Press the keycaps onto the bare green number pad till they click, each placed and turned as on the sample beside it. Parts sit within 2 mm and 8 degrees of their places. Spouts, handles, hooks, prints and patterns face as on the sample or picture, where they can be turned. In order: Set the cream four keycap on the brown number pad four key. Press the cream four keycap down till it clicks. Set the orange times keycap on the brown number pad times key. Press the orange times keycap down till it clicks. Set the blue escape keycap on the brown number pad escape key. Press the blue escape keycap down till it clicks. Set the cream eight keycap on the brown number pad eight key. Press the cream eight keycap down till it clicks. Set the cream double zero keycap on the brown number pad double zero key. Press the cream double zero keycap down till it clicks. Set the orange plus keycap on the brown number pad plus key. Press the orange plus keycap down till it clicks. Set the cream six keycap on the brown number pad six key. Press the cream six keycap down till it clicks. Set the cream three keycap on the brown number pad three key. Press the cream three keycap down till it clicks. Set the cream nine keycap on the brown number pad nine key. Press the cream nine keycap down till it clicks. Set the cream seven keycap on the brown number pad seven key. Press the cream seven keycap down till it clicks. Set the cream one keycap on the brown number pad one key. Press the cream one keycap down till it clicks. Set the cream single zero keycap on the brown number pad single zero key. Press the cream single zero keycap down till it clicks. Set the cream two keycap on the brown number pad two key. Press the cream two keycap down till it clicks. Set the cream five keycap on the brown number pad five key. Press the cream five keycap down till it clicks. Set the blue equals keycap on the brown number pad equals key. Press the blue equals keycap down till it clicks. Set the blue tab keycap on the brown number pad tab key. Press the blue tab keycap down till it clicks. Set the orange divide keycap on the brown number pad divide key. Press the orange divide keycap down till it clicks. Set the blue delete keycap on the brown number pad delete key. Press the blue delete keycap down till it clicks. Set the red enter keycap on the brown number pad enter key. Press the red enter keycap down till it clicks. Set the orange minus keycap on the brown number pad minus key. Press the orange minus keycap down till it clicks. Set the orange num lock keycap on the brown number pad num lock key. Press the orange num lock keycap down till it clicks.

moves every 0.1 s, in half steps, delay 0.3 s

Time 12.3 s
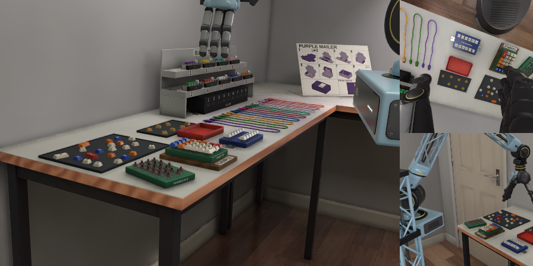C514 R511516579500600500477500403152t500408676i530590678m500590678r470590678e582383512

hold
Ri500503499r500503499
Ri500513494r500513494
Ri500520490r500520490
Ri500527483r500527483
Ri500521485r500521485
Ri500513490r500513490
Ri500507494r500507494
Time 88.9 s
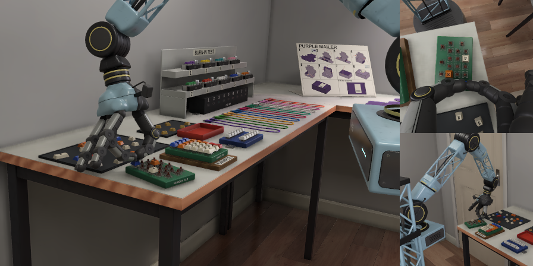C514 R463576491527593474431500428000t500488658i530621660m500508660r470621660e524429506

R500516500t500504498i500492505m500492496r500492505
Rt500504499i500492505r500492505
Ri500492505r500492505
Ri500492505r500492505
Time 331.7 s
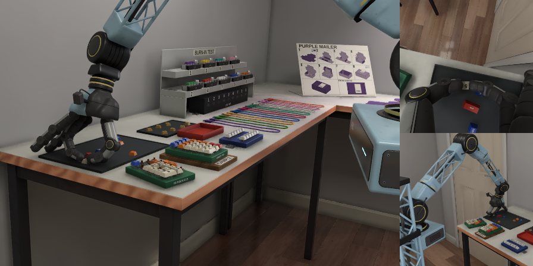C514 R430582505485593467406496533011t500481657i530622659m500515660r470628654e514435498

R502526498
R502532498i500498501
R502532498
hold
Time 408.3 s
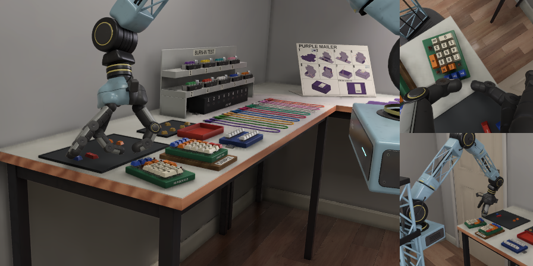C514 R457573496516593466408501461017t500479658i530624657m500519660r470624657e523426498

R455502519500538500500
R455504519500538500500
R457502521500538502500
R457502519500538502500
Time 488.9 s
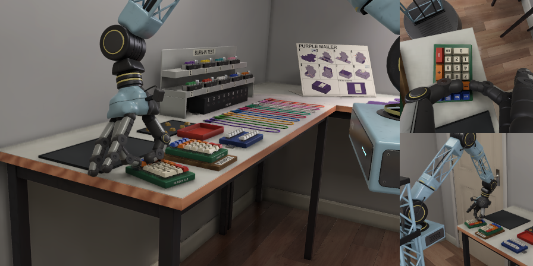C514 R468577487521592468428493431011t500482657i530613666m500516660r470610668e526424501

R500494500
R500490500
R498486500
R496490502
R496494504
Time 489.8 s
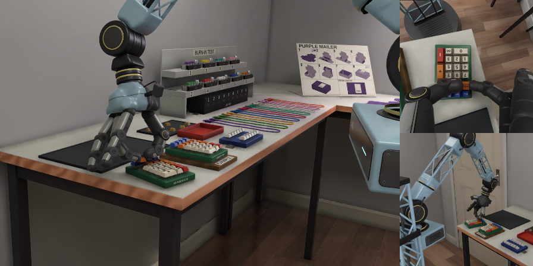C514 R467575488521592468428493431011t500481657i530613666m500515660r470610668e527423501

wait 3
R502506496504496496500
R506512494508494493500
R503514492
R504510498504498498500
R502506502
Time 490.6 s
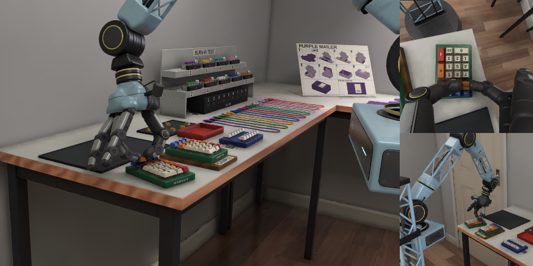C514 R467575488523592470429495430011t500481657i530613666m500515660r470610668e525424499

R500504500
hold
hold
hold
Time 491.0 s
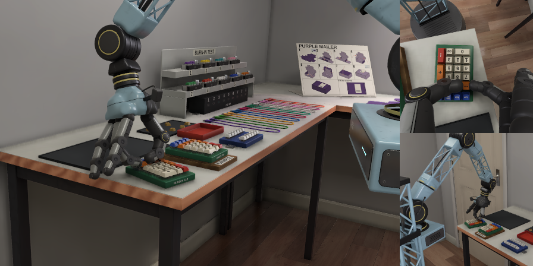C514 R468577487525593472430498429011t500481657i530613666m500515660r470610668e524424498

hold
hold
R500502498
hold
hold
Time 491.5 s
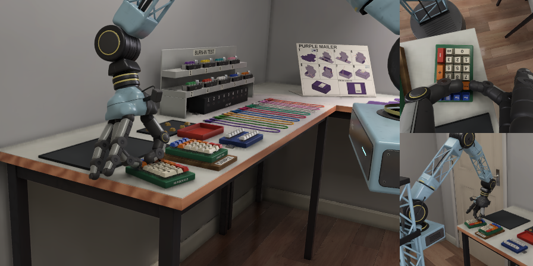C514 R468577487525593472430498429011t500481657i530613666m500515660r470610668e524424498

hold
R500502498
hold
hold
R500498498
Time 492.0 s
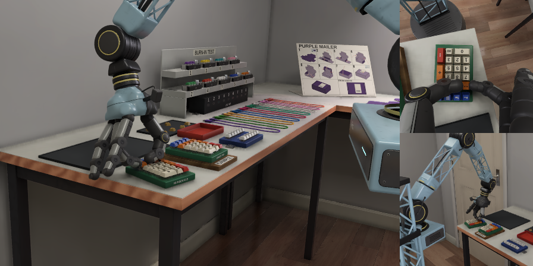C514 R468577487525593473430498429011t500481657i530613666m500515660r470610668e524424498

R500494498
R500490500
R500488502
R498490502
R496494504
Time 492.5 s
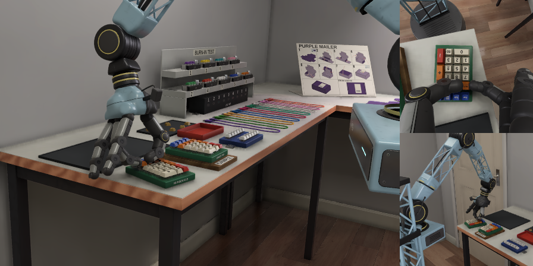C514 R468576487525593472430498429011t500481657i530613666m500515660r470610668e524424498

hold
R498498502
hold
hold
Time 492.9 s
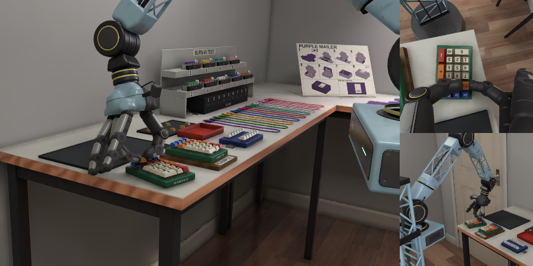C514 R467575488525593472430498429011t500481657i530613666m500515660r470610668e525423497

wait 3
R502506498502500498500
R504512498504498496500
R502514498504498496500
R500510500
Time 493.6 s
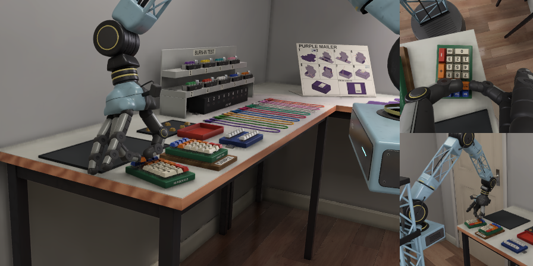C514 R467574488525593472430498429011t500481657i530613666m500515660r470610668e525423498

R500506500
hold
hold
hold
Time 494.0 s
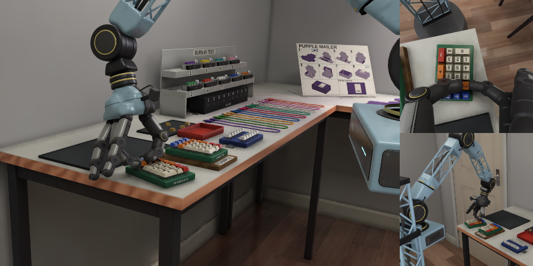C514 R468577487528593474430501428011t500481657i530613666m500515660r470610668e523425497

Rm500497499
hold
hold
R502502498
hold
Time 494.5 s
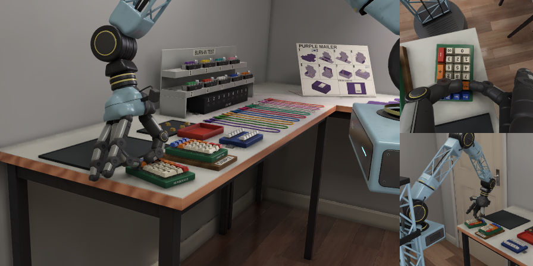C514 R468577487528593474430501428011t500481657i530613666m500515660r470610668e523425497

R502500498
R502500498
hold
hold
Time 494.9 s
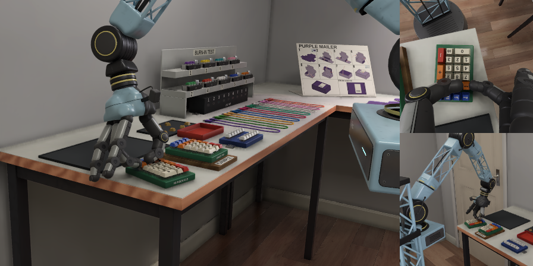C514 R468577487528593474430501428011t500482657i530613666m500515660r470610668e523425496

hold
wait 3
R500496500
R500492500
R500488502
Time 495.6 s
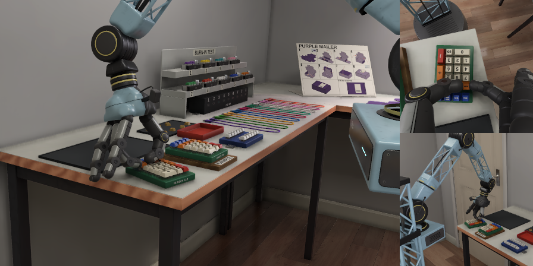C514 R468577487528593474430501428011t500481657i530613666m500515660r470610668e523425496

R498488502
R496490502
R496494504
hold
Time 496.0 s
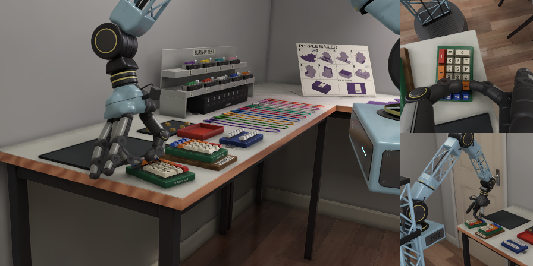C514 R468576487528593474430501428011t500482657i530613666m500515660r470610668e524424496

hold
R500500498
hold
hold
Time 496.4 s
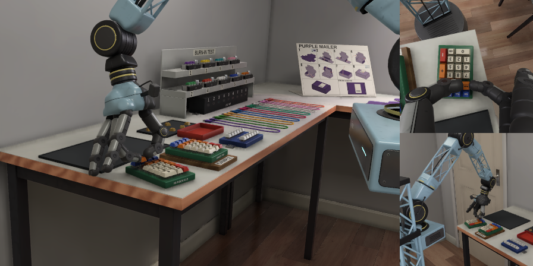C514 R467574488528593474430501428011t500482657i530613666m500515660r470610668e524423496

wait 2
R502506500496502504500
R502512498494504506500
R502514500494504506500
R502510500
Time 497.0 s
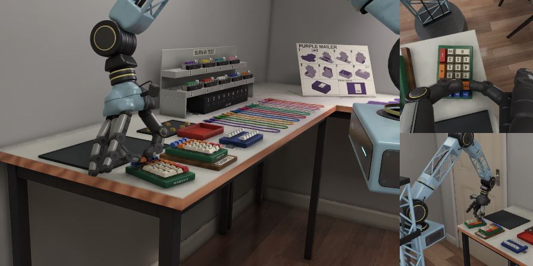C514 R467575487527593474430501428011t500482657i530613666m500515660r470610668e524423496

R502506500
R500504500
hold
hold
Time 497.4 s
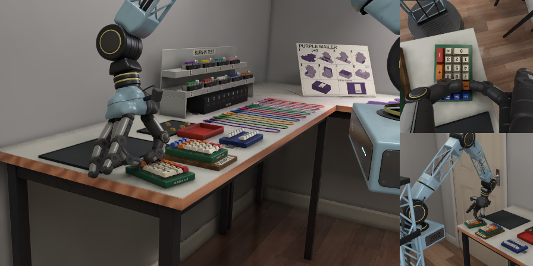C514 R468577487524593471429496430011t500482657i530613666m500515660r470610668e525424499

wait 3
R502502500
R504502500
hold
hold
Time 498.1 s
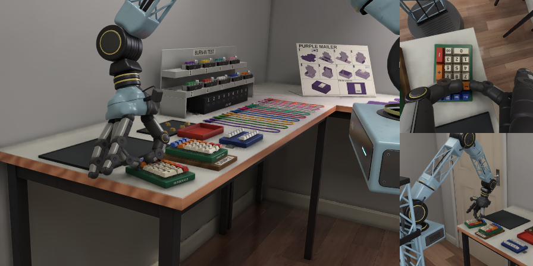C514 R468577487524593471429496430011t500482657i530613666m500516661r470610668e525424499

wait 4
R502500498
hold
hold
hold
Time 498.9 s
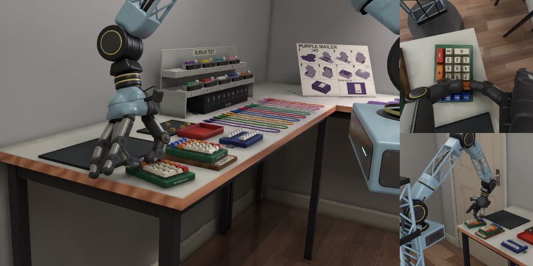C514 R468577487524593471429496430010t500482657i530613666m500516661r470610668e525424499

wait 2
R500498500
R500494500
R500488500
R498486502
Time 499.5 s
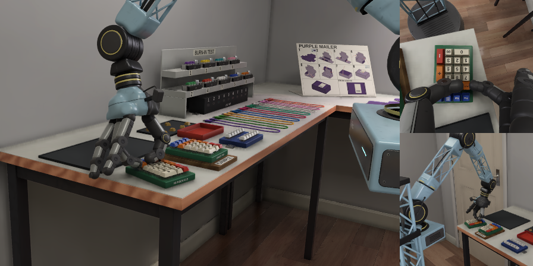C514 R468577487524593471429496430011t500482657i530613666m500516661r470610668e525424499

R496490504
R496496504
R498498502
hold
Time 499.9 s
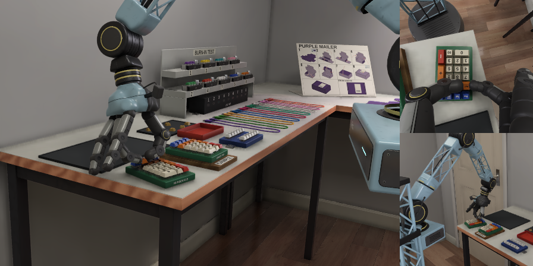C514 R468575487524593471429496430010t500482657i530613666m500516661r470610668e526423499

hold
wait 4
R502506500498500502500
R504512498496500504500
R502514500
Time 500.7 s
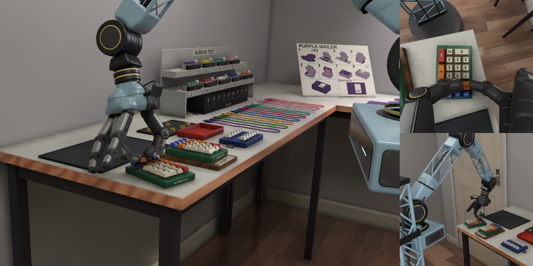C514 R467574488524593471429496430010t500482657i530613666m500516661r470610668e526423499

R500510500m500495498
R500506500
R500504500
hold
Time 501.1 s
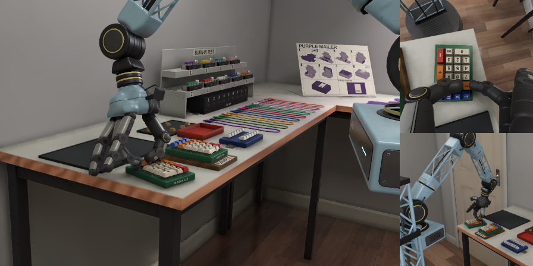C514 R468577487522593469429494430010t500482657i530613666m500515661r470610668e526424500

hold
hold
hold
hold
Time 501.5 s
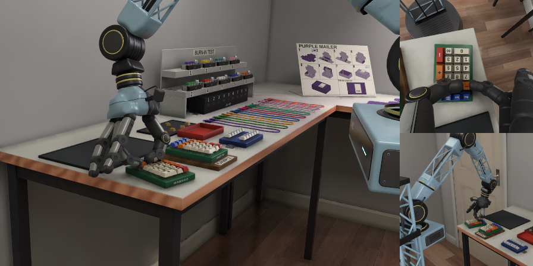C514 R468577487522593470429494430010t500482657i530613666m500515661r470610668e526424500

R502502498
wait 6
R500498498
R500494498
R500490500
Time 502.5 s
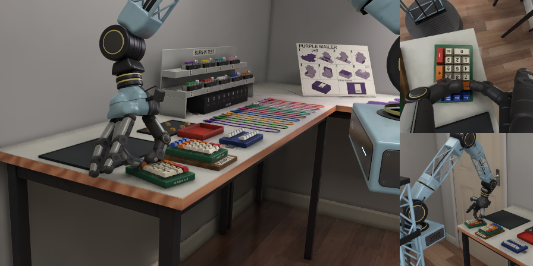C514 R468577487522593470429494430010t500482657i530613666m500515661r470610668e526424500

R498488502
R496490504
R496492504
hold
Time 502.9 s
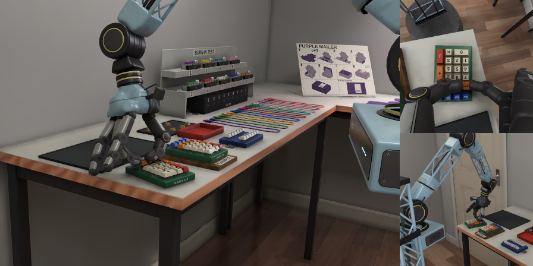C514 R468576487522593470429494430010t500482657i530613666m500515661r470610668e526423500

hold
hold
hold
hold
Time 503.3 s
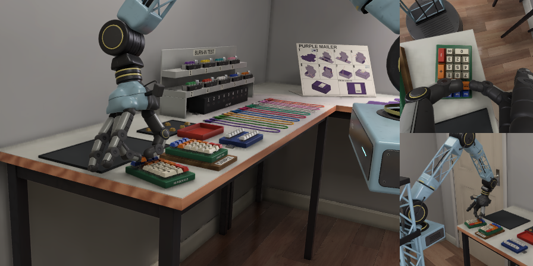C514 R467574488522593469429494430010t500481657i530613666m500515661r470610668e527423500

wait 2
R502506500500502500500
R502512498
R502514498
R502510498
R502506500
R500504500
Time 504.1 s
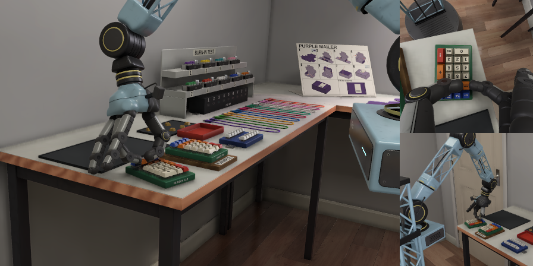C514 R468576488522593469428494431010t500481657i530613666m500515661r470610668e527423500

hold
hold
hold
hold
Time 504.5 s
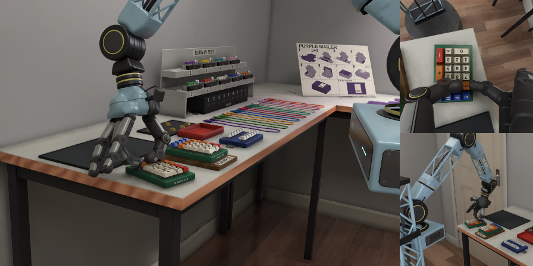C514 R468577487522593469428494431010t500482657i530613666m500515661r470610668e526424500

hold
R500502500
R502502498
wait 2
Rt500501500i500503498r500500501
hold
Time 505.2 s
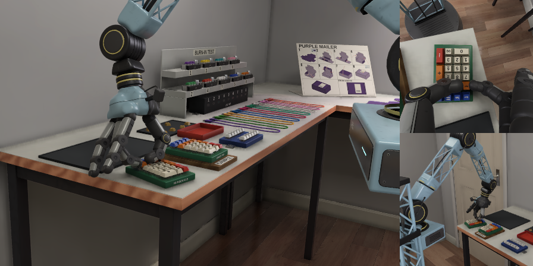C514 R468577487522593469428494431010t500482657i530613666m500515661r470610668e526424500

Rr500499501
hold
hold
R500496500
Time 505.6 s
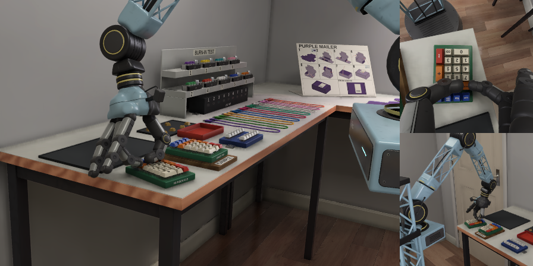C514 R468577487522593469428494431008t500482657i530615665m500514660r470611668e526424500

R500492500
R500488502
R498488502t500501500
R496490504t500501500m500498499
R496494502t500501500
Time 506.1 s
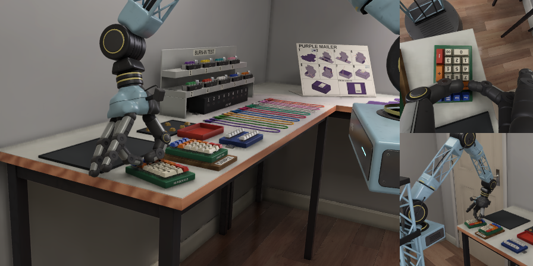C514 R468576487522593469428494431007t500483657i530616664m500513660r470609669e526423500

R498498502t500501501i500509492m500500501r500515488
Rt500504501m500497501
R500500498502500498500t500504501i500507494
R500504496506500494500t500505500m500496500r500505496
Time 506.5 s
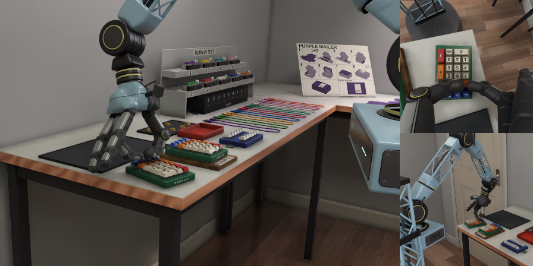C514 R467574488522593469428494431003t500484657i530617664m500510659r470610668e527423500

R500508494507500491500t500505500m500498500
R500512496506500494500t500500499
R500514498t500501498i500497503m500496498r500495504
R500514500t500501499i500495505r500493506
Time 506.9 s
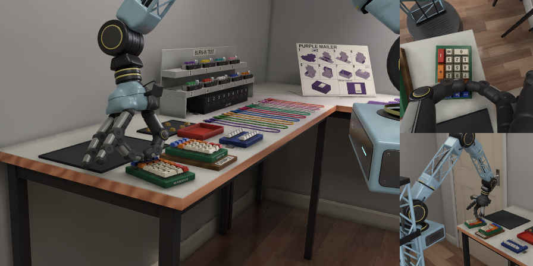C514 R467575487524593471428497431000t500488658i530625657m500508660r470625657e525423498

R500512500i500494505r500493506
R500514500t500502499m500495498r500494505
R500518500t500504499i500496503m500493497r500492506
Ri500496503m500493497r500492506
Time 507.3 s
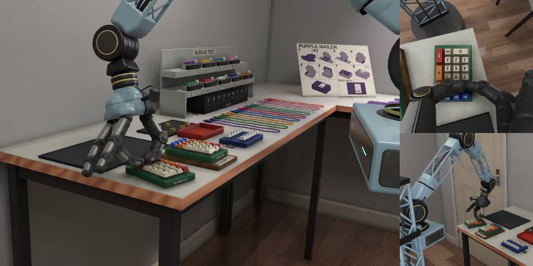C514 R467577487526593473428500431000t500488657i530623659m500507659r470621660e523425497

Ri500496503r500492505
Ri500497502r500492505
Ri500498501r500492505
R500508500t500503500i500500499m500494498
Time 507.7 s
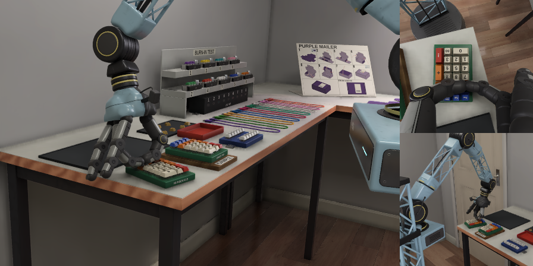C514 R467578487526593473428500431000t500489655i530612667m500507658r470612667e523425497

R498488500t500494504i500505496m500505503r500504498
R496462502t500482506i500515489m500522507r500515490
R491426509t500475507i500520485m500530507r500515489
R485404517t500477504i500518485m500525504r500513490
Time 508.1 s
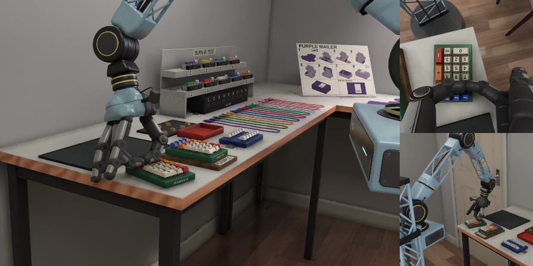C514 R467578487526593473428500431000t500488656i530605672m500507658r470603673e524424497

R476398526t500485502i500510491r500510492
R474404528t500492501
R472412528i500505496
R476424526
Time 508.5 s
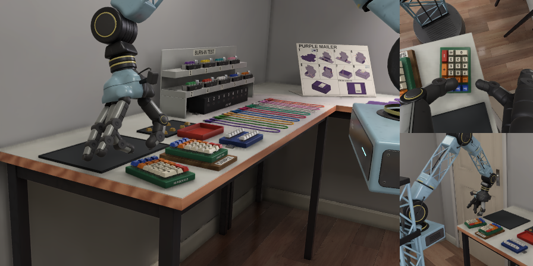C514 R465562489525593473428500430047t500465663i530621661m500535666r470620661e531417495

R481444519
R489464513i500501499
R494482504
hold
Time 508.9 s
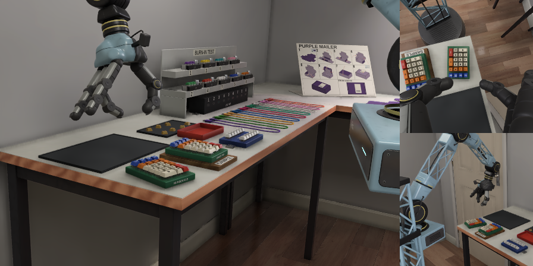C514 R460547494525593473428500430055t500460664i530624658m500538666r470625657e534414494

hold
hold
hold
hold
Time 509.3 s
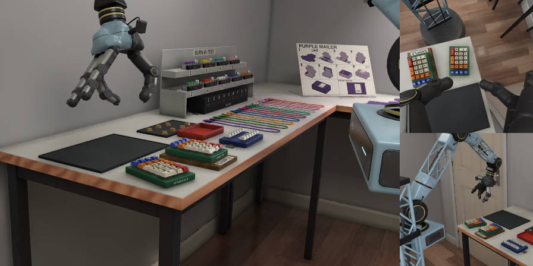C514 R459542496526593473428500430055t500460664i530625657m500538666r470625657e535414494

hold
hold
hold
hold
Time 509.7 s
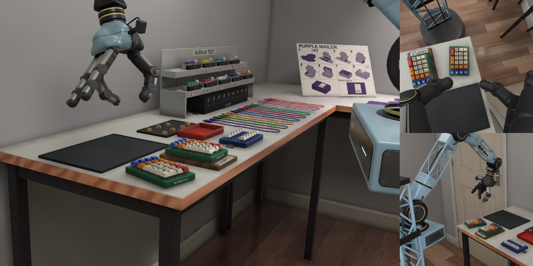C514 R459542496526593473428500430055t500460664i530625657m500538666r470625657e535414494

hold
hold
hold
hold
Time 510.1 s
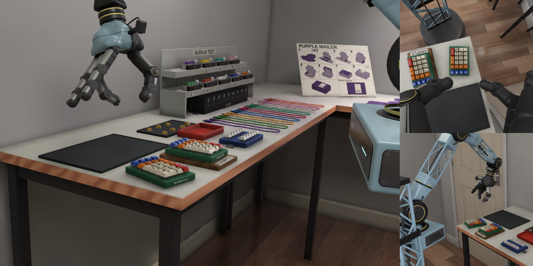C514 R459542496526593473428500430055t500460664i530625657m500538666r470625657e535414494

done
